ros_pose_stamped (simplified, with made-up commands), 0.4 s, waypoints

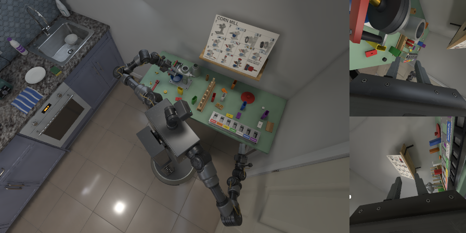R 410 -344 176, 70 67 25, 9 26 -96, 34. L 372 421 258, 48 -68 -55, 41 -38 83, 39. Base. Camera -121 -336 1489, 19 33 -92, 80 -59 -5
right_pose: {position: {x: 0.4103, y: -0.3440, z: 0.1757}, orientation: {x: -0.547, y: 0.276, z: -0.266, w: 0.745}}
right_gripper: {position: 0.0340}
left_pose: {position: {x: 0.3722, y: 0.4208, z: 0.2578}, orientation: {x: 0.823, y: 0.314, z: 0.118, w: 0.459}}
left_gripper: {position: 0.0389}
base: {forward: 0.0000, left: 0.0000, turn_left: 0.000}

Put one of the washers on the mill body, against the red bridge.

right_pose: {position: {x: 0.4105, y: -0.3438, z: 0.1761}, orientation: {x: -0.548, y: 0.276, z: -0.266, w: 0.743}}
left_pose: {position: {x: 0.4106, y: 0.3287, z: 0.2621}, orientation: {x: 0.865, y: 0.347, z: 0.075, w: 0.355}}
left_gripper: {position: 0.0349}
base: {forward: -0.0001, left: 0.0000, turn_left: 0.000}
